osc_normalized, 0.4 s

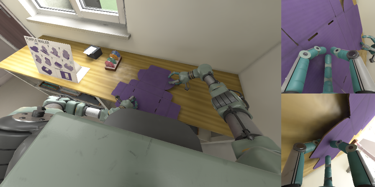R 621 -98 39, 1 70 -71, 1 71 70, 36, tips 0 -22 147, 12 7 146, -37 21 146. L 380 145 27, 78 -21 -59, 59 -9 80, 13, tips 0 15 146, 12 -7 146, -12 -7 147. Base. Head 15 59. Camera 91 18 660, 49 13 -86, 26 -97 0

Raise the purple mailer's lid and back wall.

[-0.003, 0.000, 0.002, 0.000, 0.000, 0.000, 0.37, 0.000, -0.071, 0.002, 0.085, 0.050, 0.005, 0.062, -0.039, 0.006, -0.003, 0.001, -0.074, 0.000, 0.000, 0.000, 0.82, 0.000, 0.000, 0.000, 0.001, -0.006, 0.002, 0.000, 0.000, 0.000, 0.000, 0.000, 0.000, 0.000, 0.000]
